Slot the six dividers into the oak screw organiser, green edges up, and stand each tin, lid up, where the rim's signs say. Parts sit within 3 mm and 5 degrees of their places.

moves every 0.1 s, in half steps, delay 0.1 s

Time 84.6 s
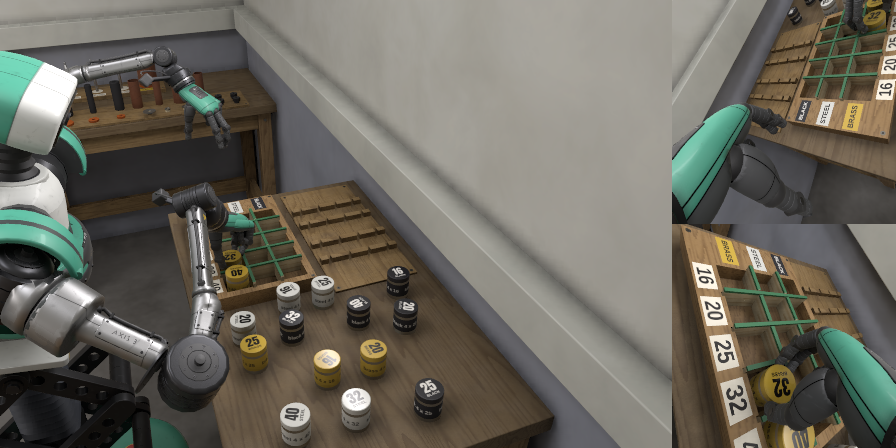C532 R442680502500600499541500591044t515516625i524575626m506575625r490542556l478542551e446664402 L415651591500600500408500540093t515507624i524399626m507399625r490460566l479461560e314616584

Rt500493500i500508500m500507500r501497503l500500503
Rt500495500i500506500r500498506l500499504
Rt500498500m500503500r500499505l501498506
R500494500
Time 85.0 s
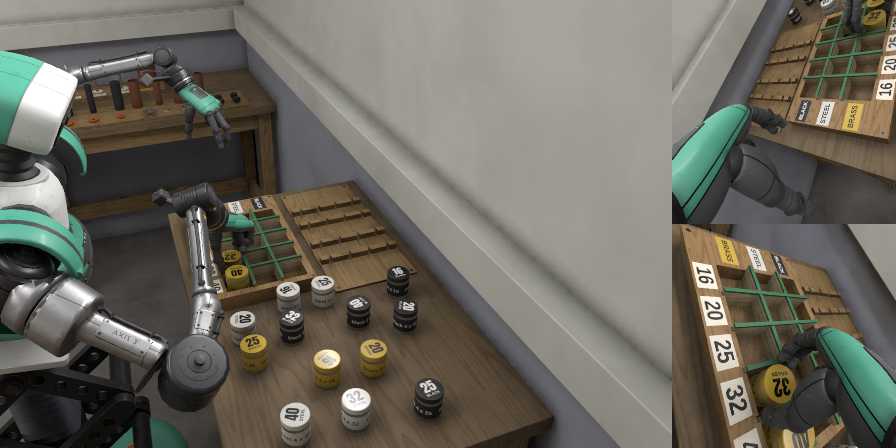C532 R442680502500600499542500591057t515510625i524583626m506582625r490540560l478541554e446664402 L415651591500600500408500540093t515507624i524399626m507399625r490460566l479461560e314616584

R500474500t500501500i499500500r500500502l501499502
R503458488r500500502l500500502
R512458459r500500502
R523470428r500500502
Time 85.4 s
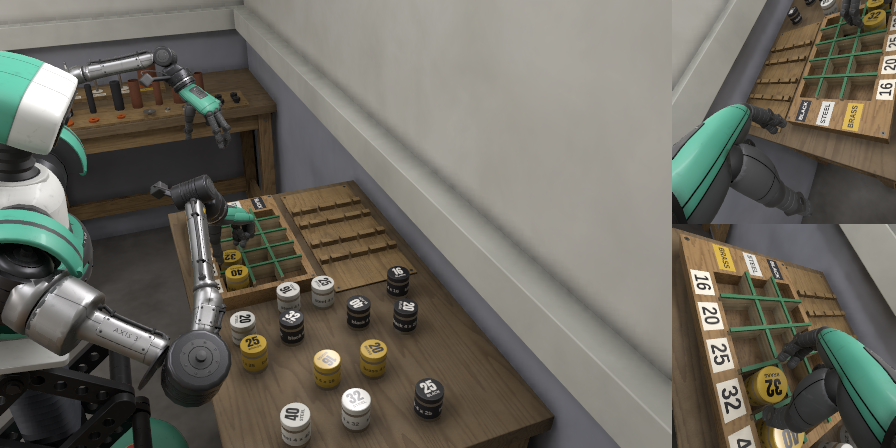C532 R443675501500600500541500591057t515511625i524583626m506582625r490540563l478540558e447662403 L415651591500600499408500540093t515507624i524399626m507399625r490460566l479461560e314616584

R531484405r500500502l501500501
R534494397500498500500r500500502
R534500397
R532500399e443458382
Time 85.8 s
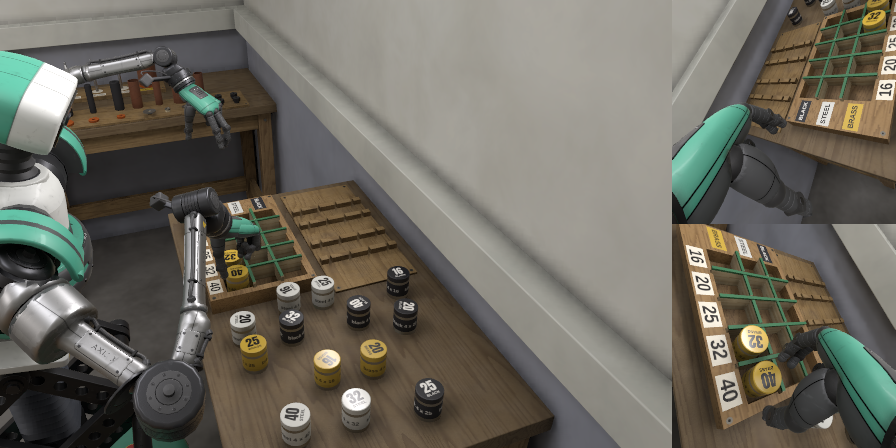C532 R449672482501600500541500591057t515511625i523583626m506582625r490540566l479540559e443659385 L415651591500600499408500540093t515507624i524399626m507399625r490460566l479461560e314616584

R532500397500500502500
R534500397
R534502397
R534504399500500500500
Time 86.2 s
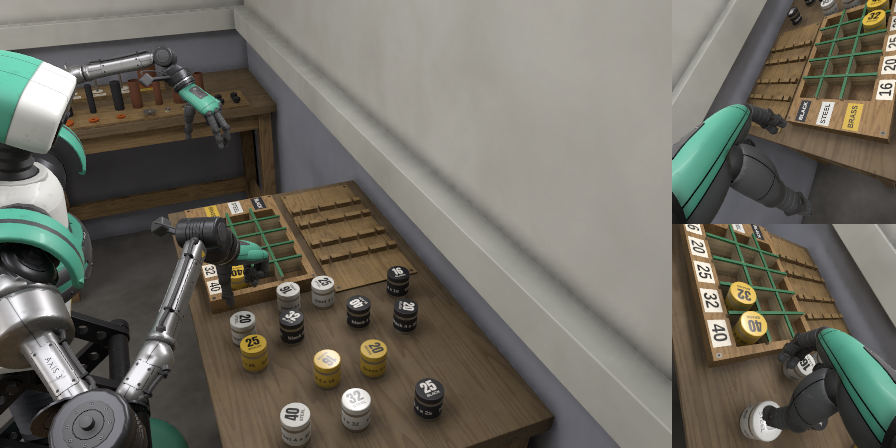C532 R455672461500600500540500591057t515511625i523583626m506582625r490540566l479540559e429648362 L415651591500600499408500540093t515507624i524399626m507399625r490460566l479461560e314616584

R534510403
R531512411
R523512428
R517510449
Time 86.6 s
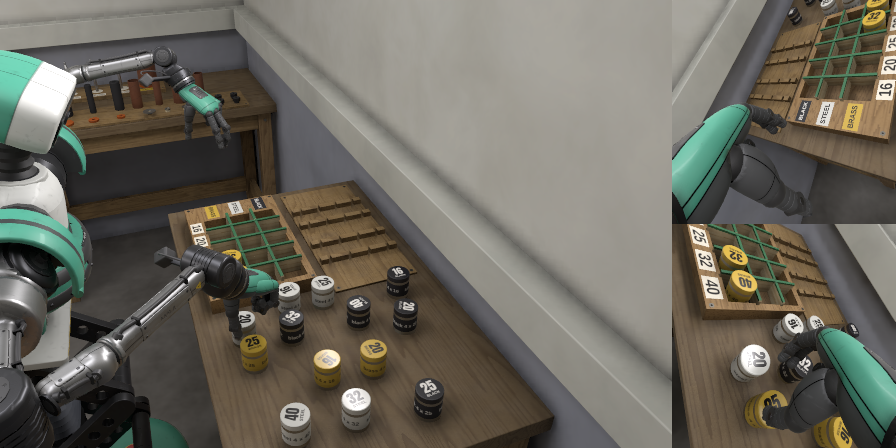C532 R461674442500600500540500592057t515511625i523583626m506582625r490540566l479540559e411625348 L415651591500600499408500540093t515507624i524399626m507399625r490460566l479461560e314616584

R508506475
hold
hold
R500500500
R500504500
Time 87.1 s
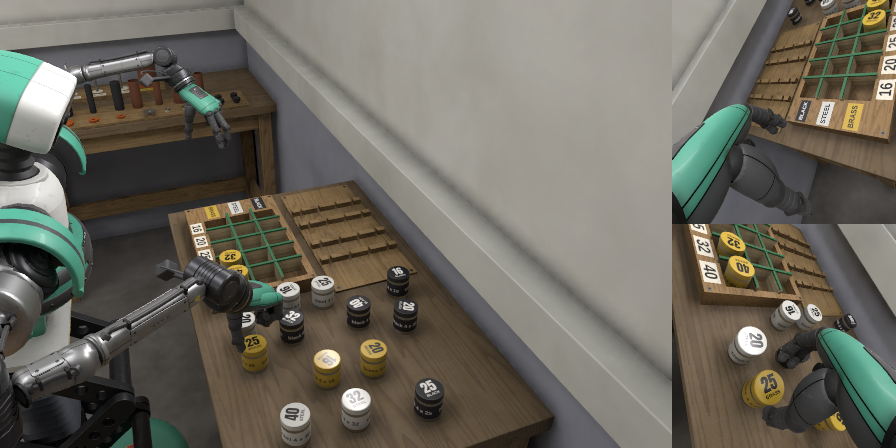C532 R463675438500600500540500592057t515511625i523583626m506582625r490540566l479540559e406618347 L415651591500600500408500540093t515507624i524399626m507399625r490460566l479461560e314616584

R500520500
R500532500t500504500i500496500m500496500
R498534500t500505500i500495500m500495500
R500526500m500495500
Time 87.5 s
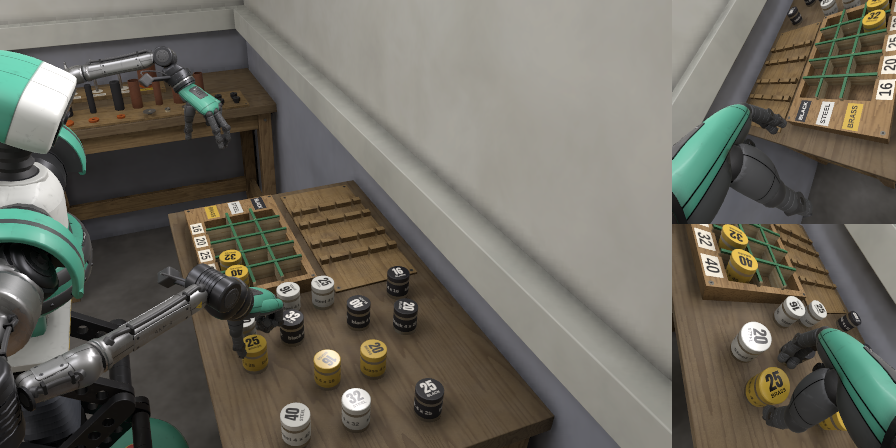C532 R463679438500600500540500592053t515513625i523581626m506581625r490540566l479540559e407619347 L415651591500600500408500540093t515507624i524399626m507399625r490460566l479461560e314616584

R498516500t500504500i500495500m500495500
Rt500504500i500495500m500495500
Rt500504500i500495500m500495500
Rt500499500i500494500m500499500
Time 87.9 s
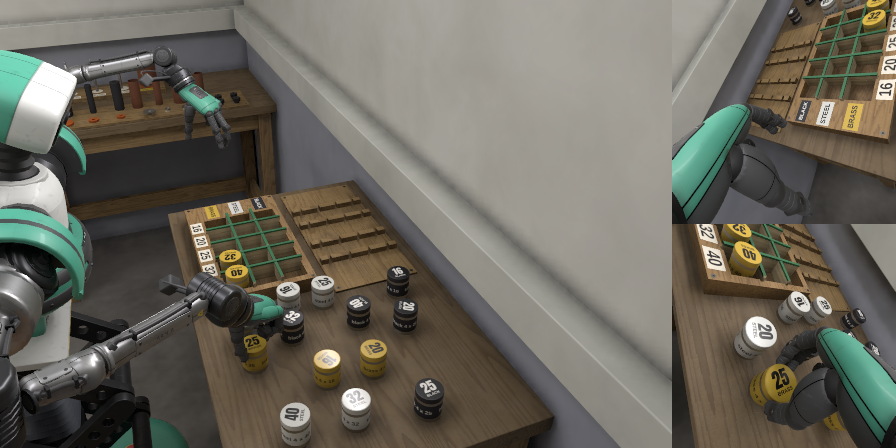C532 R463682438500600500540500592044t515517625i523575626m506575626r490540566l479540559e407619347 L415651591500600500408500540093t515507624i524399626m507399625r490460566l479461560e314616584

Rt500505499i500498499m500498499
Rt501513498i500495499m500494498r500501498l500500498
R500494500t502522496i499493498m500491497r500500497
R500478500i499491498m500490497l501500497
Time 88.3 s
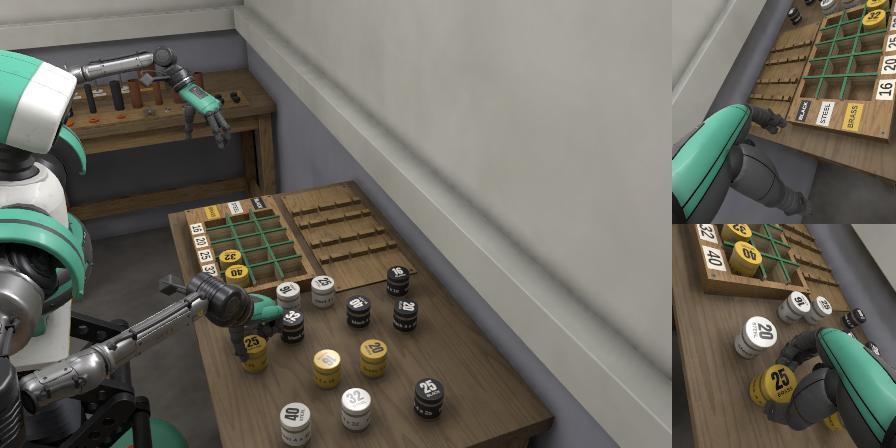C532 R463682438500600500540500592041t515518624i524574625m506574625r490540565l479540559e407619347 L415651591500600500408500540093t515507624i524399626m507399625r490460566l479461560e314616584

R500458504t502521495i499489498m500489497r500500497
R497436512r500500497l501500498
R491426529498500500500l500500498
R480430556r500500497l500500498
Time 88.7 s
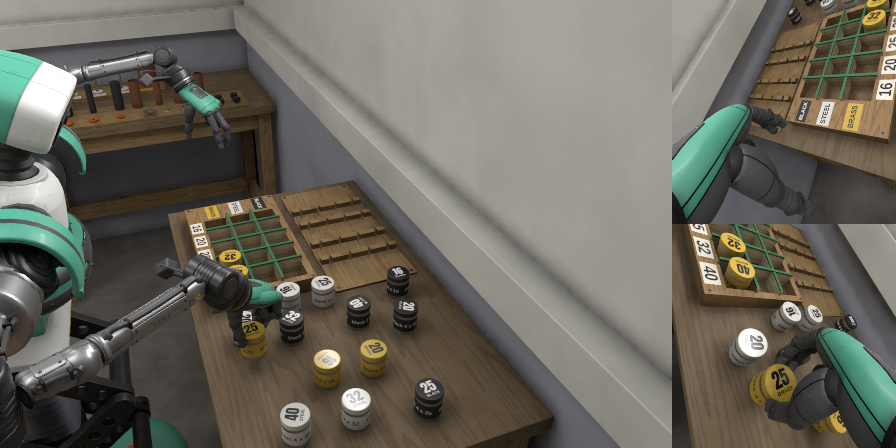C532 R462673439500600500540500592040t515519624i524573625m507574625r490540562l479540556e407619347 L415651591500600500408500540093t515507624i524399626m507399625r490460566l479461560e314616584

R472446580e587624539
R469466595r500501497l500501498e606636571
R468482603
R463492607
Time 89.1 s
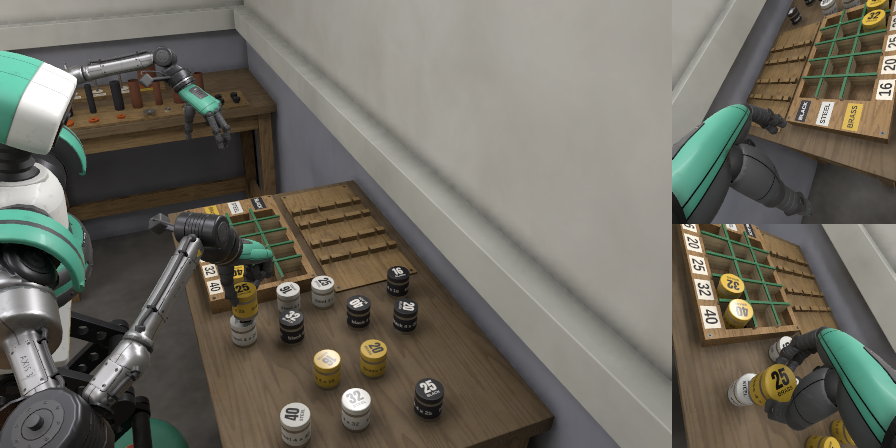C532 R457663455500600499541500591040t515519624i524573625m507574625r490540559l479540553e422639354 L415651591500600500408500540093t515507624i524399626m507399625r490460566l479461560e314616584

R461496609r500501498l500501498
R461498607
R463498607
R464498605r499501499
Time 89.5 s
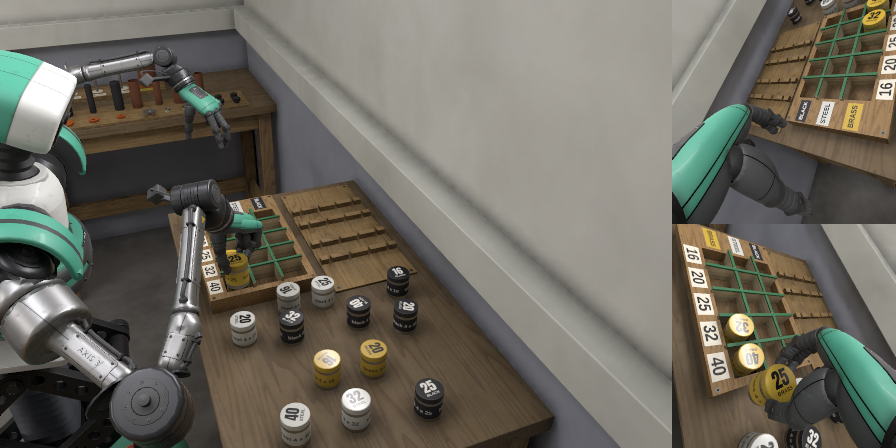C532 R450663477500600499541501591040t515519624i524573625m507574625r490541557l478541551e440653377 L415651591500600500408500540093t515507624i524399626m507399625r490460566l479461560e314616584

R462498605
R462500605
R464500603
R467504595
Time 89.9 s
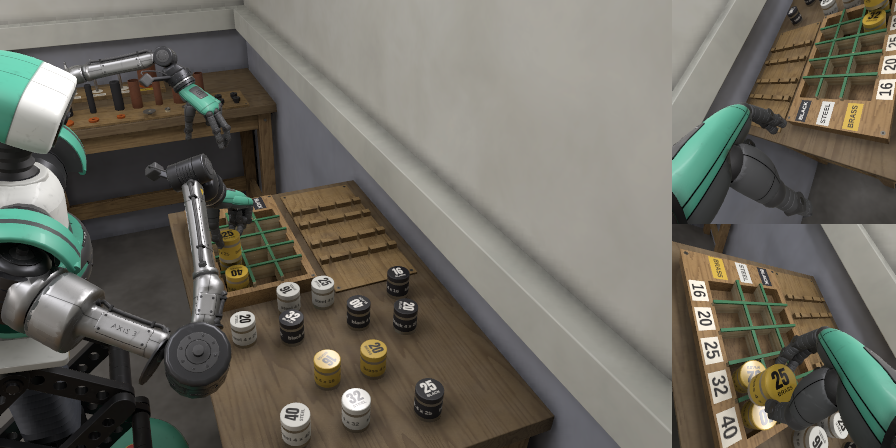C532 R443663499500600499541501591040t515519624i524573625m507574625r490542556l478542551e449656401 L415651591500600500408500540093t515507624i524399626m507399625r490460566l479461560e314616584

R472506586
R477508566
R484506545e500494540
R492504521
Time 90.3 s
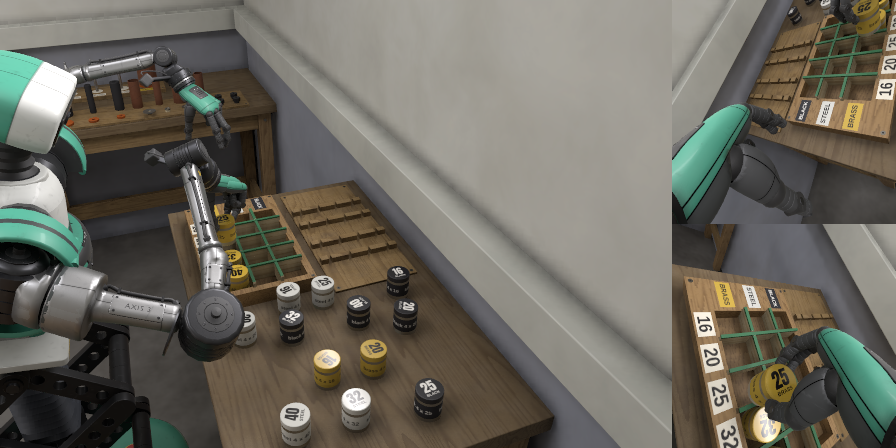C532 R438664515500600499541501591040t515519624i524573625m507574625r490542556l478542551e450655419 L415651591500600500408500540093t515507624i524399626m507399625r490460566l479461560e314616584

hold
hold
hold
hold
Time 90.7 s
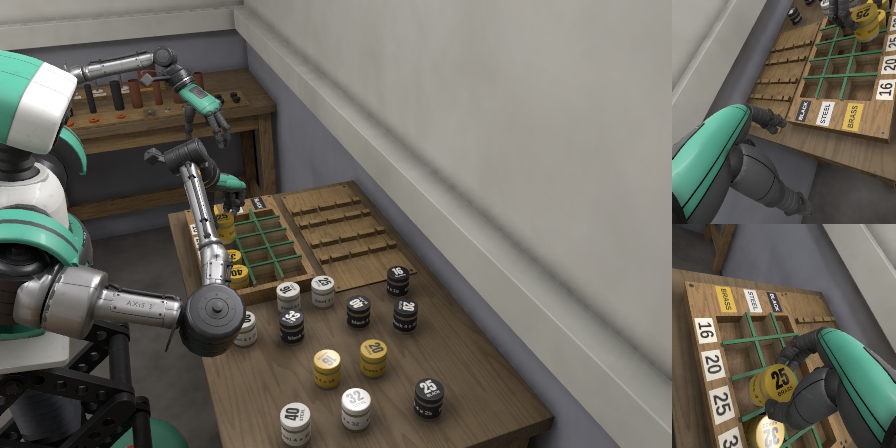C532 R437665516500600499541500591040t515519624i524573625m507574625r490542556l478542551e451654422 L415651591500600500408500540093t515507624i524399626m507399625r490460566l479461560e314616584

R498508500
R498522500
R498536498
R498544498
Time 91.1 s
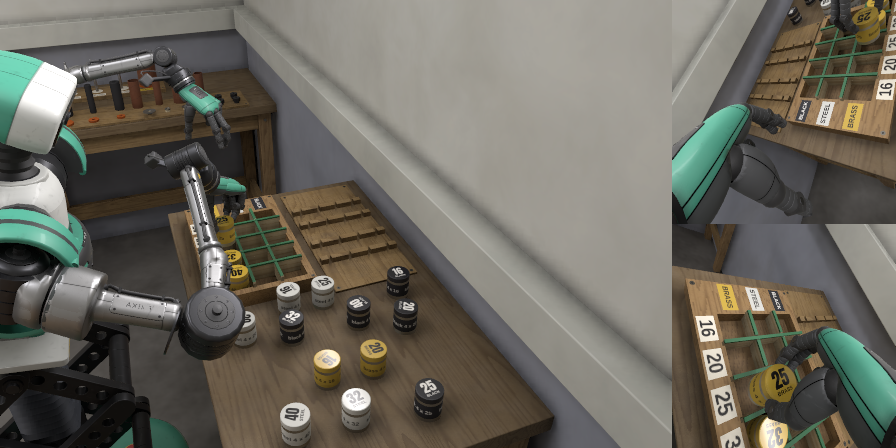C532 R437668516500600499541500591040t515519624i524573625m507574625r490542556l478542551e450656421 L415651591500600500408500540093t515507624i524399626m507399625r490460566l479461560e314616584

R500548500
R500546500500502500500
R500538500
R498526500t501515497i499492499m499492498r500501500
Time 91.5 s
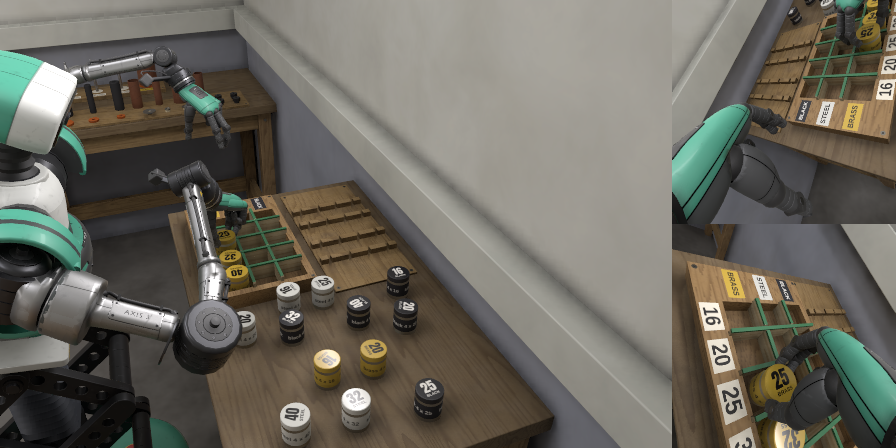C532 R437677516500600499541501591040t515519624i524573625m507574625r490542556l478542551e449660418 L415651591500600500408500540093t515507624i524399626m507399625r490460566l479461560e314616584

R498516500t500505499i500497499m500497499
R500508500t500499500i500501500m500501500r500499500
Rt500499500r500499500
Rt500499500i500503500m500502500
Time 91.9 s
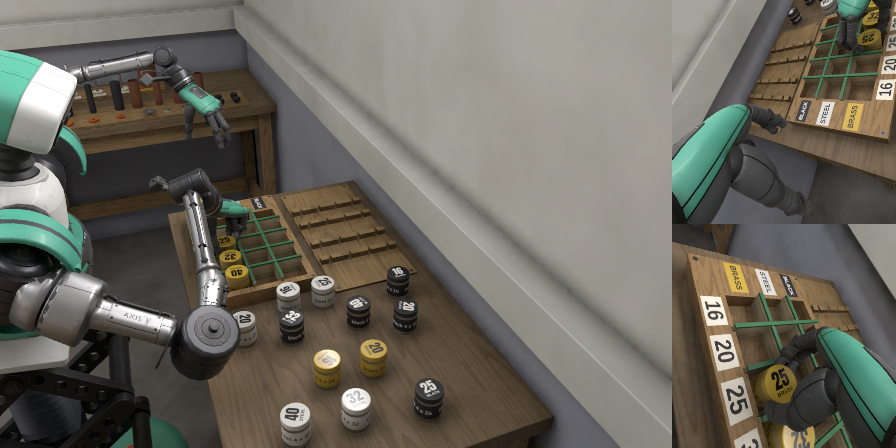C532 R437680517500600500541500591043t515517624i524574625m506575625r490542556l478542551e448662417 L415651591500600500408500540093t515507624i524399626m507399625r490460566l479461560e314616584

Rt500499500i500503500m500503500
Rt500495500i500506500m500506500r500500501l500499501
Rt500494500i500506500m500507500r500499502l501498503
Rt500496500m500506500r500499506l501498505
Rm500504500r500499504
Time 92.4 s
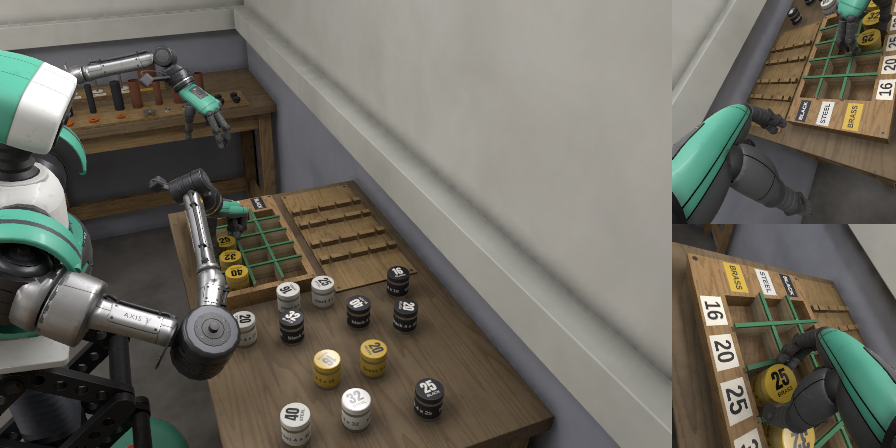C532 R437680517500600499542500591054t515512624i524581625m507581625r490541558l478540553e448662417 L415651591500600500408500540093t515507624i524399626m507399625r490460566l479461560e314616584

R500492500m500501500r500500503
R500474498r500500502l500500502
R507458491r500500502
R529458469r500500502l500500502
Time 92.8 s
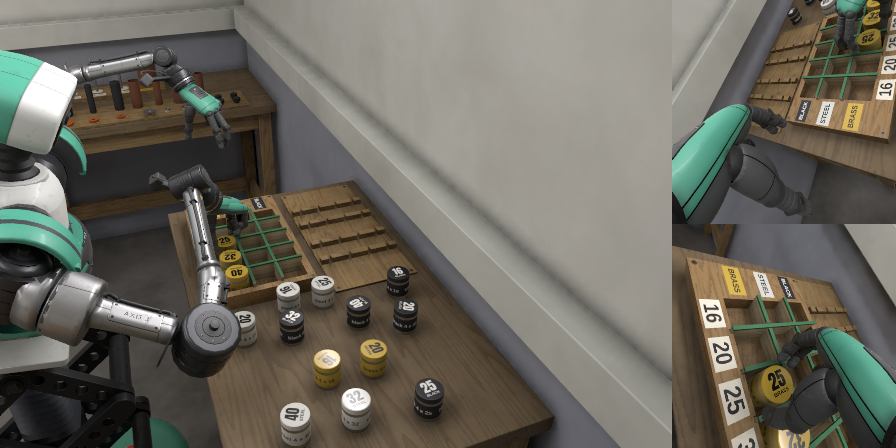C532 R437677516500600500542500591057t515511624i524582625m507583625r490540562l478539557e448661417 L415651591500600500408500540093t515507624i524399626m507399625r490460566l479461560e314616584

R556466445r500500502
R571482429r500500502l500500502
R576494421r500500502e495488409
R578500421l501500501
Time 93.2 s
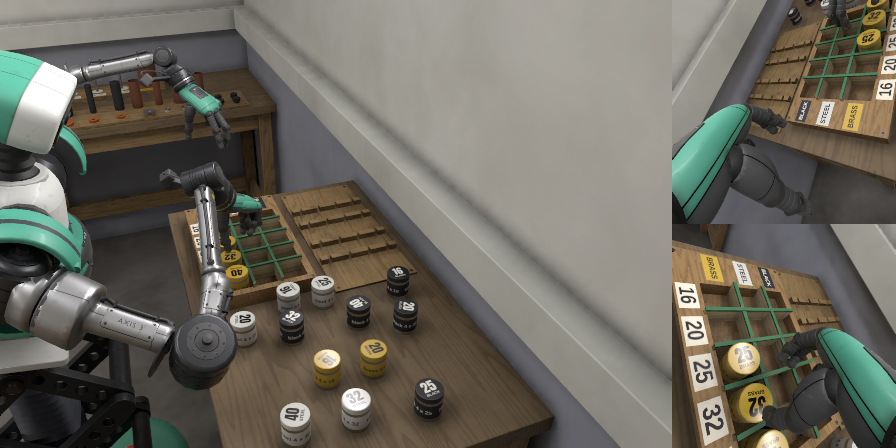C532 R448672505500600500541500591057t515511624i524582625m507583625r490540565l478539559e449658408 L415651591500600499408500540093t515507624i524399626m507399625r490460566l479461560e314616584

R578500421r500500501
R576500423
R578500421
R578500421
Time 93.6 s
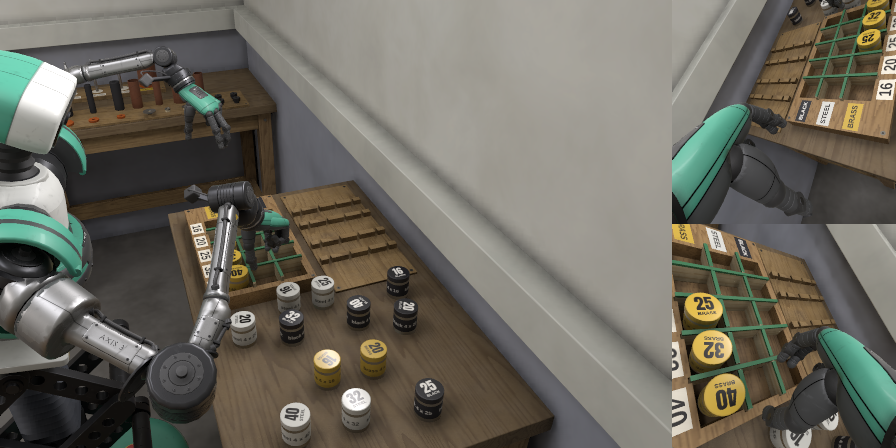C532 R464672489500600500541500591057t515511624i524582625m507583625r490540566l479539560e446656391 L415651591500600499408500540093t515507624i524399626m507399625r490460566l479461560e314616584

R578500421
R576500421500498500500
R578500423
R578500423
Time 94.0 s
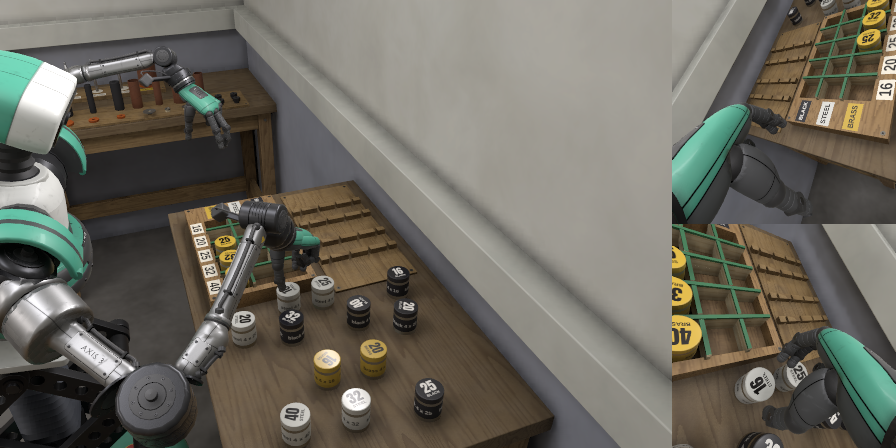C532 R479672473500600500540500591057t515511624i524582625m507583625r490540566l479539560e441653379 L415651591500600499408500540093t515507624i524399626m507399625r490460566l479461560e314616584

R578500421
R576500421
R576500421
R578500423
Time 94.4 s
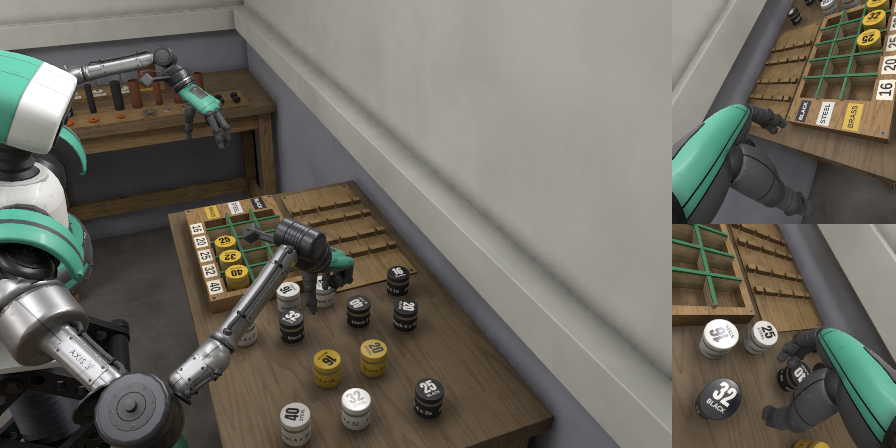C532 R495672457500600500540500592057t515511624i524582625m507583625r490540566l479539560e438651372 L415651591500600500408500540093t515507624i524399626m507399625r490460566l479461560e314616584

R576504423e501488494
R574508425e502490498
R567512432e504494502
R551512447
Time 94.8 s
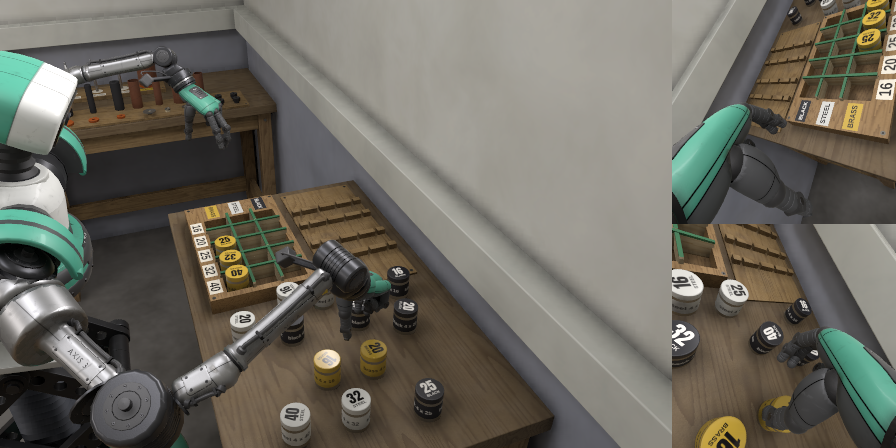C532 R510673441500600500540500592057t515511624i524582625m507583625r490540566l479539560e438649371 L415651591500600499408500540093t515507624i524399626m507399625r490460566l479461560e314616584

R536512465
R518504482
hold
hold
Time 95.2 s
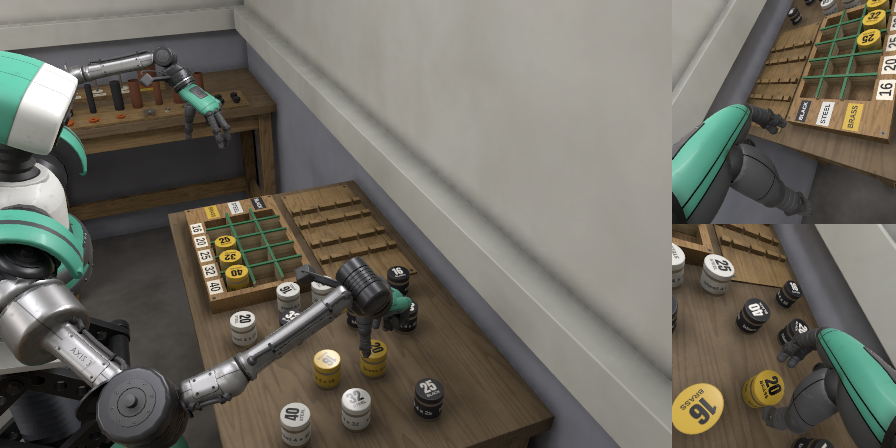C532 R516675435500600500540500592057t515511624i524582625m507583625r490540566l479539560e439649373 L415651591500600500408500540093t515507624i524399626m507399625r490460566l479461560e314616584

hold
R500516500
R500532500t500503500i499497500m500497500
R500538500t500505500i499495500m500495500
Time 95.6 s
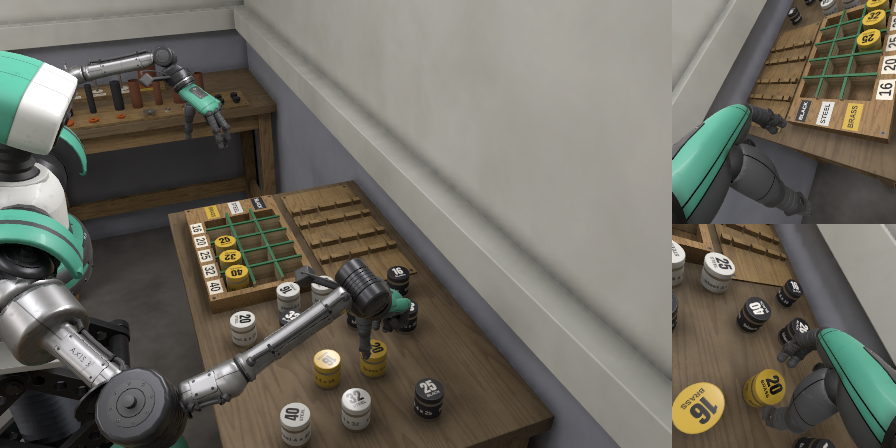C532 R516677435500600500540500592057t515511624i524582625m507583625r490540566l479539560e439649373 L415651591500600500408500540093t515507624i524399626m507399625r490460566l479461560e314616584

R500530500t500505500
R500518500t500505500i500495500m500495500
Rt500504500i500495500m500495500
Rt500504500i500495500m500495500
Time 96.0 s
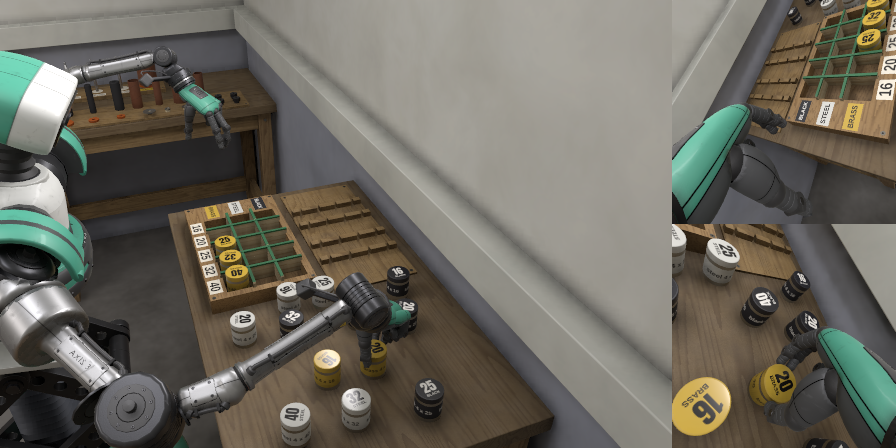C532 R516682435500600500540500592045t515516624i523576625m506577625r490540566l479539560e438651372 L415651591500600500408500540093t515507624i524399626m507399625r490460566l479461560e314616584

Rt500499500i501500500m500495500
Rt500503500i500499500m500499500
Rt501511498i500495499m500496499r500500498l500500498
R500496500t501520496i499491498m500493497r500500497
R500482500t501521496i499491498m499491497l501500497
R498464502t501521496i499489498m499490497r500500497
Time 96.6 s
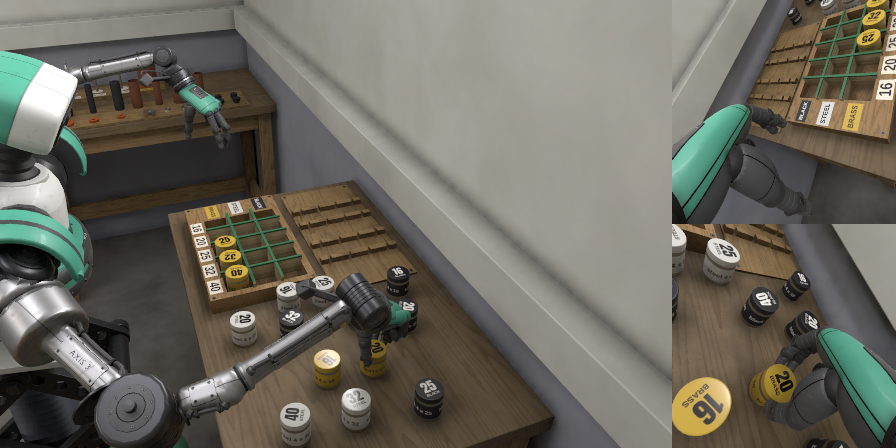C532 R516682435500600500540500592041t515518624i524574625m507574625r490540564l479539558e438651372 L415651591500600500408500540093t515507624i524399626m507399625r490460566l479461560e314616584

R493440507502500498500r500500497l501501497
R484424517t502520496
R464426539r500500497l500500498
R446440559l500500498
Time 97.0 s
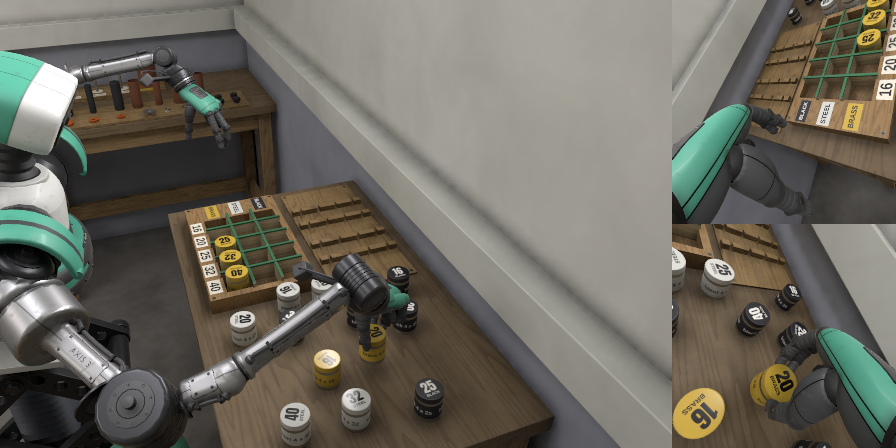C532 R515672436500600501540499592040t515519624i524573625m506574625r490540561l479540555e439649373 L415651591500600500408500540093t515507624i524399626m507399625r490460566l479461560e314616584

R433462574r500501497l500500498
R428478579
R426492583r500501498l500501498e503502506
R424496583
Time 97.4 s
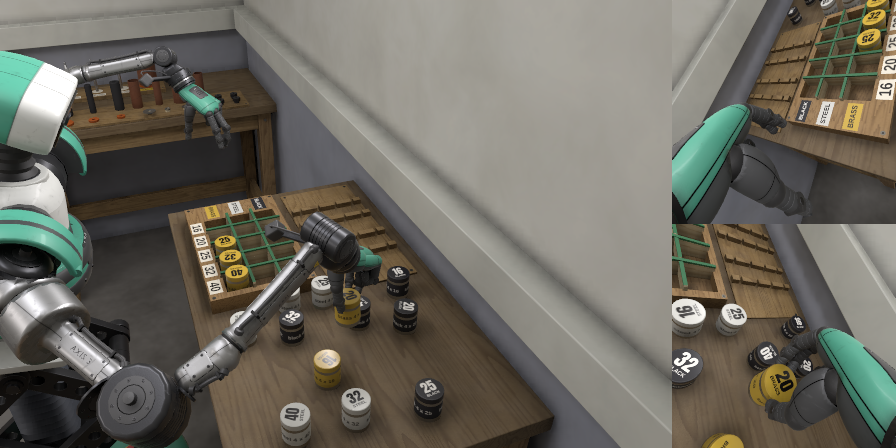C532 R503663450501600500540500591040t515519624i524573625m506574625r490541558l479540553e440648373 L415651591500600500408500540093t515507624i524399626m507399625r490460566l479461560e314616584

R424498583
R426500583r499501499l500501499
R426500583
R426498581
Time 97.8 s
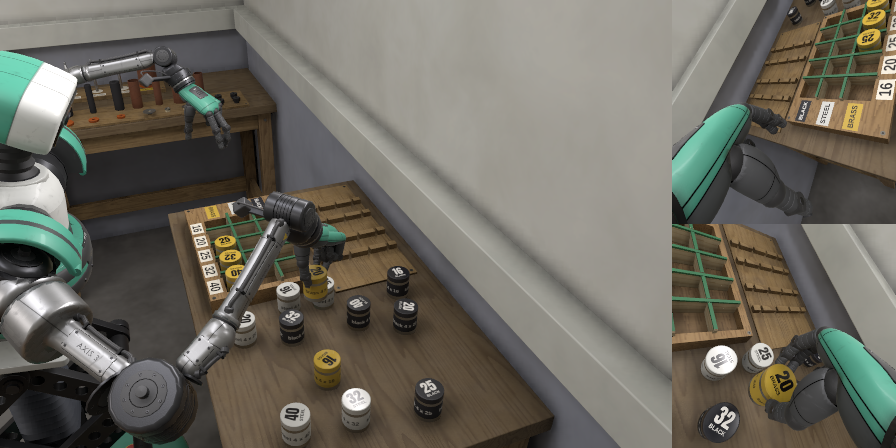C532 R488663467501600500540500591040t515519624i524573625m506574625r490541557l478541551e442649377 L415651591500600500408500540093t515507624i524399626m507399625r490460566l479461560e314616584

R424498581
R426498581
R426498583
R426498583e524500567
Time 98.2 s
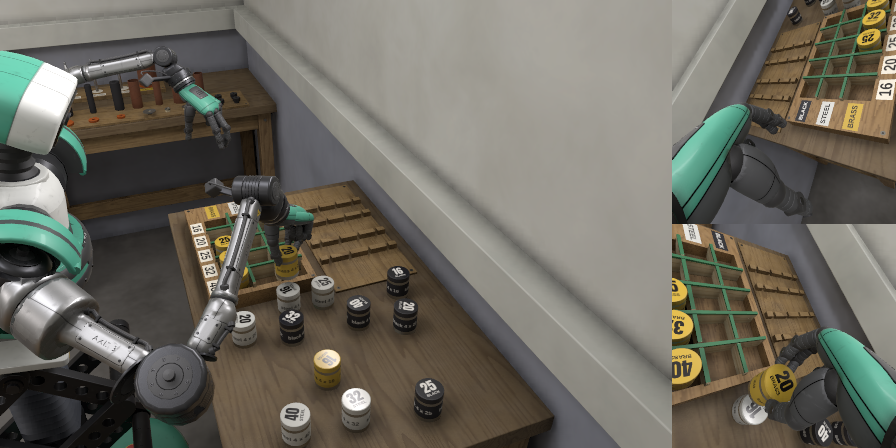C532 R473663484501600500541500591040t515519624i524573625m506574625r490542556l478542551e446651387 L415651591500600500408500540093t515507624i524399626m507399625r490460566l479461560e314616584

R424498581
R424498581
R424498581
R426500581
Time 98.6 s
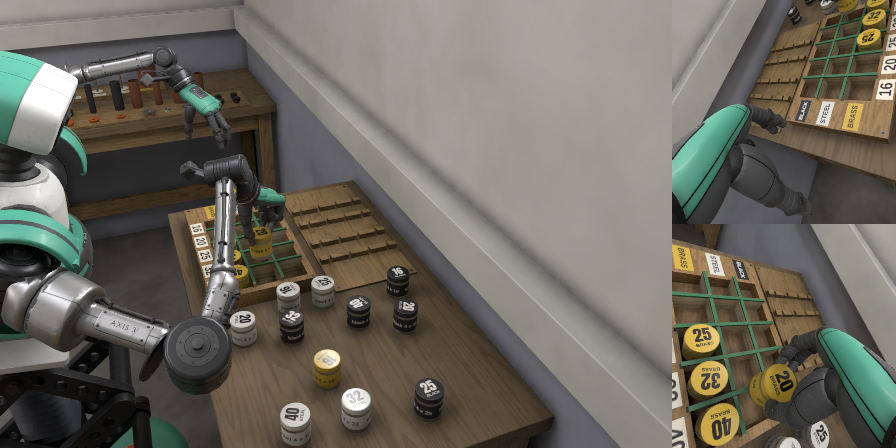C532 R458663501501600500541499591040t515519624i524573625m506574625r490542556l478542551e451652402 L415651591500600500408500540093t515507624i524399626m507399625r490460566l479461560e314616584

R426498581
R426500581
R430502578
R437506568
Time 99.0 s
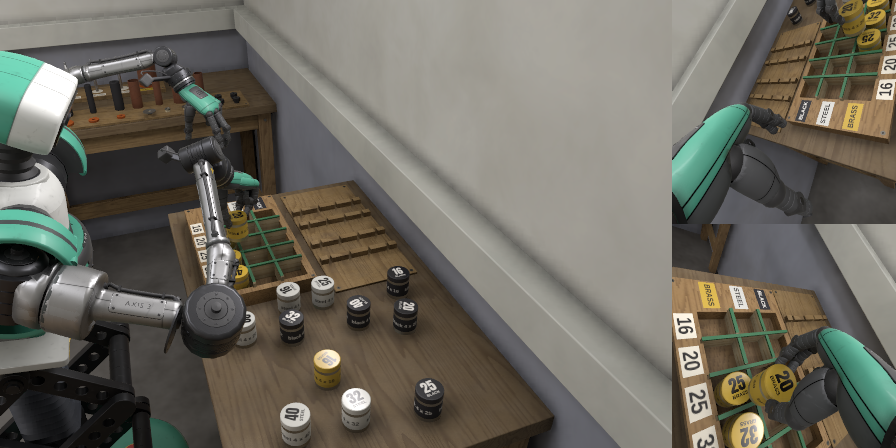C532 R443663518501600500541500591040t515519624i524573625m506574625r490542556l478542551e452651420 L415651591500600500408500540093t515507624i524399626m507399625r490460566l479461560e314616584

R451508553
R464508539
R482504520
hold
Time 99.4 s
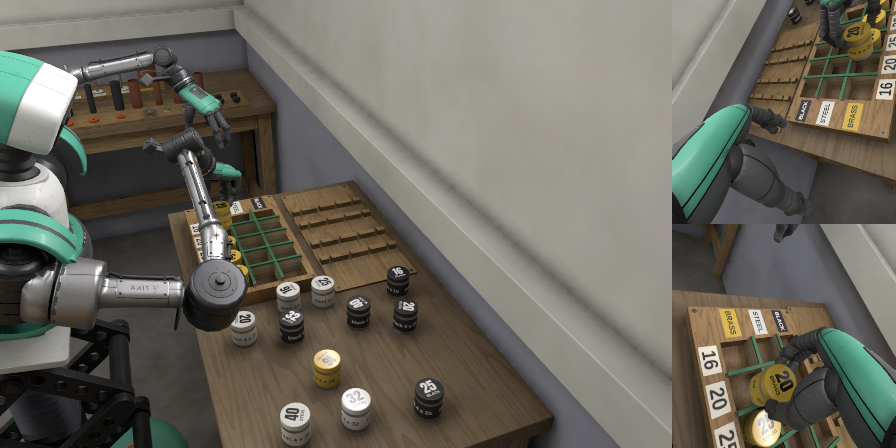C532 R432664529501600500541500591040t515519624i524573625m506574625r490542556l478542551e450651433 L415651591500600500408500540093t515507624i524399626m507399625r490460566l479461560e314616584

hold
R500498498
hold
hold
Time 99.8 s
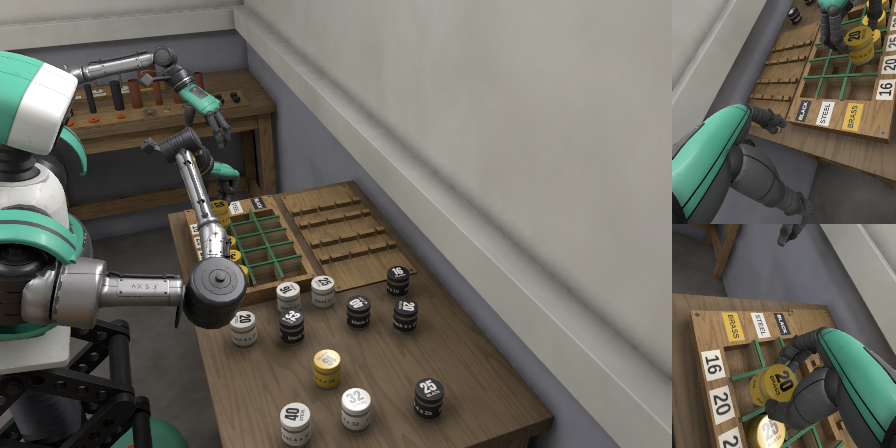C532 R432665530501600501541499591040t515519624i524573625m506574625r490542556l478542551e449651434 L415651591500600500408500540093t515507624i524399626m507399625r490460566l479461560e314616584

hold
R500498498
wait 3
R498508500
R498522502e499504494
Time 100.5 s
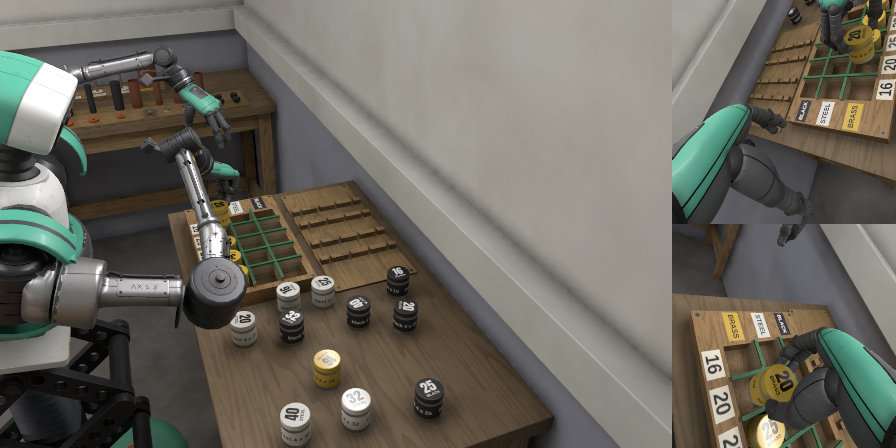C532 R432665530501600501541499591040t515519624i524573625m506574625r490542556l478542551e450651434 L415651591500600500408500540093t515507624i524399626m507399625r490460566l479461560e314616584

R498536502
R500542500
R498548498
R498546500
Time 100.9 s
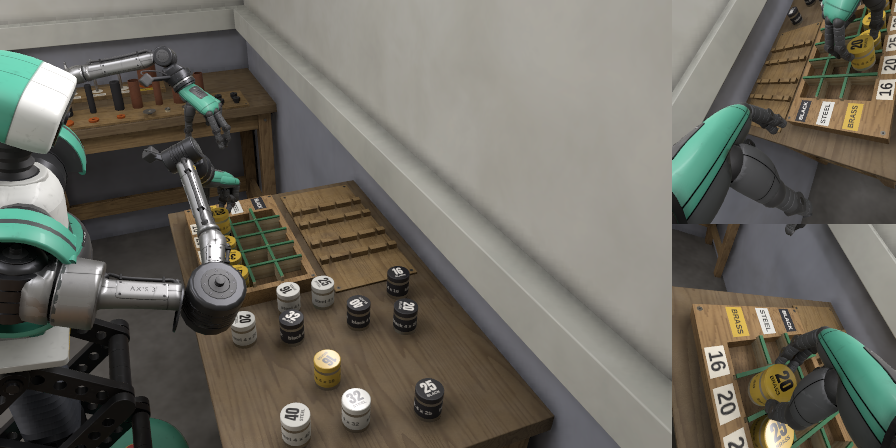C532 R431671530501600500541499591040t515519624i524573625m506574625r490542556l478542551e449653432 L415651591500600500408500540093t515507624i524399626m507399625r490460566l479461560e314616584

R498538500
R500528500t501515497i498492498m501493498r500501500
R500516500t500505500i499497500m500498500
R500506500t500499500i500501500m500501500r500499500
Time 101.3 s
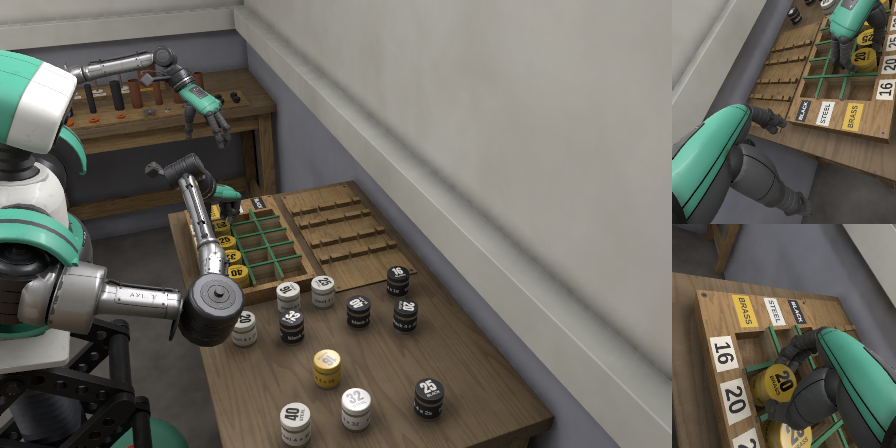C532 R431679530501600500541499591040t515519624i524573625m506574625r490542556l478542551e448657430 L415651591500600500408500540093t515507624i524399626m507399625r490460566l479461560e314616584

Rt500499500r500499500
Rt500499500i500502500m500502500
Rt500498500i500502500m500502500
Rt500495500i500506500m500506500r500500501l500499501
Rt500494500i500507500m500506500r500498503
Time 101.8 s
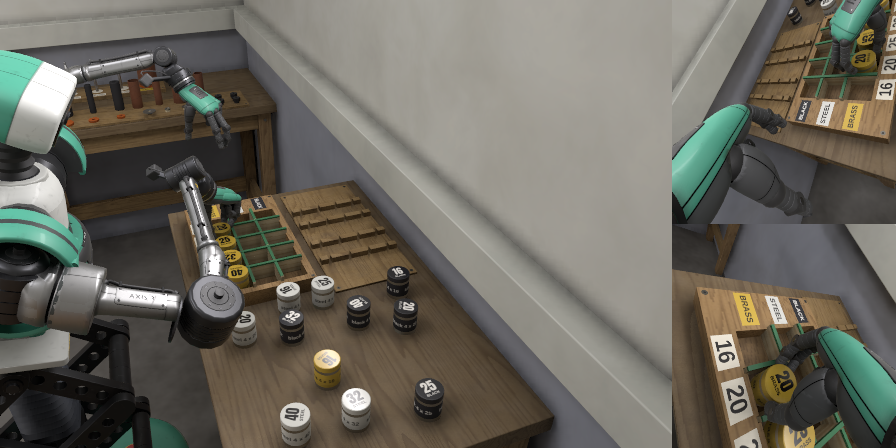C532 R431680531501600501541499591045t515516624i524576625m506576625r490542556l478542551e448658430 L415651591500600500408500540093t515507624i524399626m507399625r490460566l479461560e314616584

Rr500499506l501498505
R500500500t500498500r500499504l501499504
R500490498r500500503
R500468498r500500502l501499503
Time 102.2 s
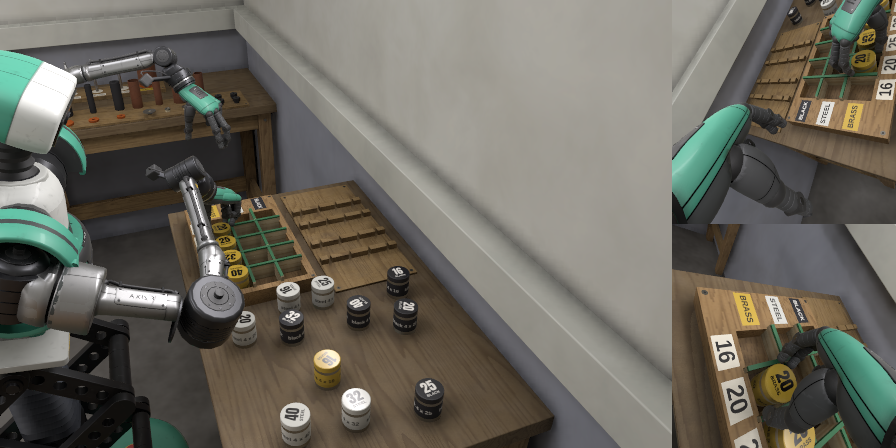C532 R431680531501600501541499591057t514511624i524582625m506582625r490540561l479540555e448658430 L415651591500600500408500540093t515507624i524399626m507399625r490460566l479461560e314616584

R512454483r500500502
R531460453r500500502l500499503
R552474423r500500502l500500502
R559488405500502502500r500500502e514496401
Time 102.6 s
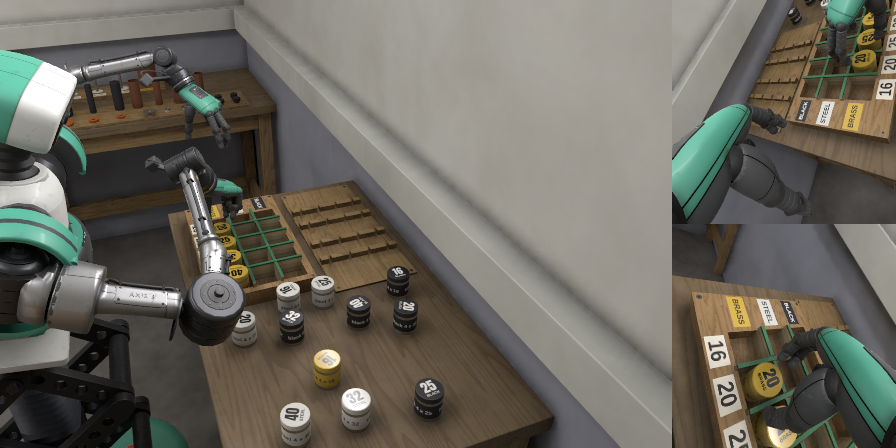C532 R434673527501600501541499591057t515511624i524583625m506582625r490540564l479539558e449655427 L415651592500600499408500540093t515507624i524399626m507399625r490460566l479461560e314616584

R562496402r500500502e505496392
R562500402l500500501
R562500404
R562502404
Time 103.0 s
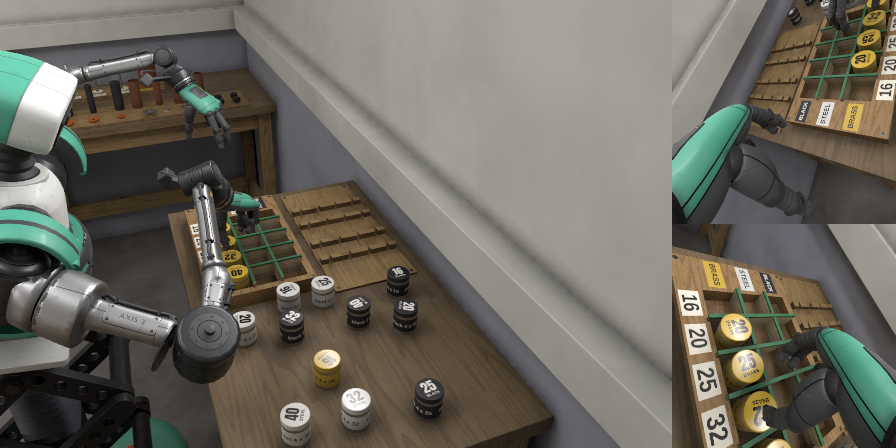C532 R446672507500600501541499591057t514511624i524583625m506582625r490540566l479539559e450655406 L415651591500600499408500540093t515507624i524399626m507399625r490460566l479461560e314616584

R564500404
R564500402
R564500404
R562500404498500500500
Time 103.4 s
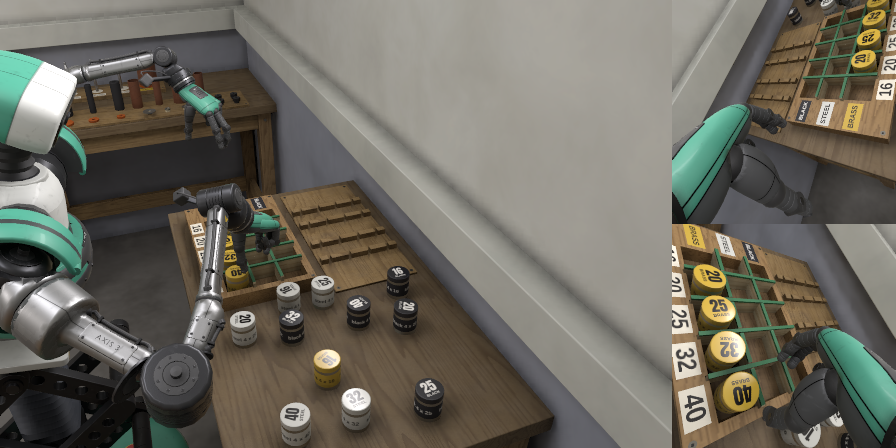C532 R459672487500600501541499591057t514511624i524583625m506582625r490540566l478539560e444653385 L415651591500600499408500540093t515507624i524399626m507399625r490460566l479461560e314616584

R562500404
R564500402
R564500402
R564500404
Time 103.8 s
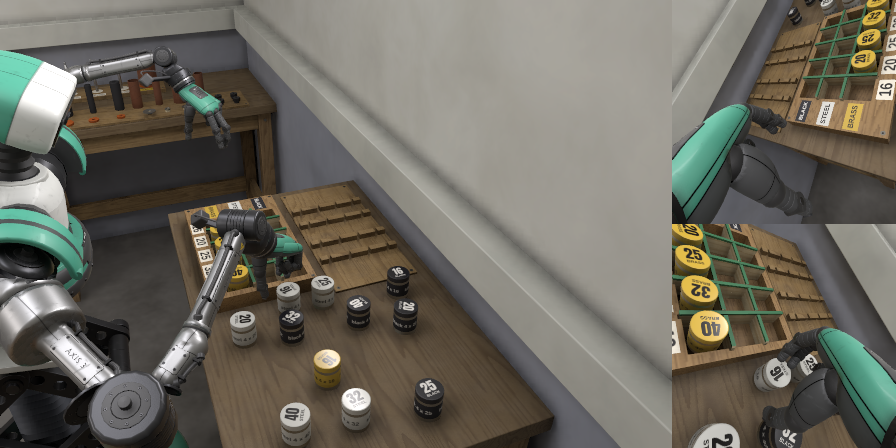C532 R471672467500600500541500591057t514511624i524583625m506582625r490540566l478539560e435648368 L415651591500600499408500540093t515507624i524399626m507399625r490460566l479461560e314616584

R564500404
R564500404
R562504404
R559508407
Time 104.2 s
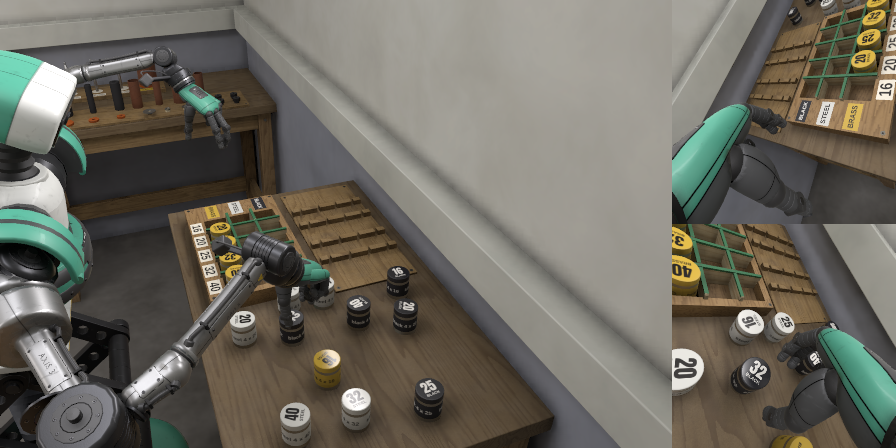C532 R484672447500600500541500591057t514511624i524583625m506582625r490540566l478539560e427642359 L415651591500600499408500540093t515507624i524399626m507399625r490460566l479461560e314616584

R552514419
R540512436
R526510458
R512504479
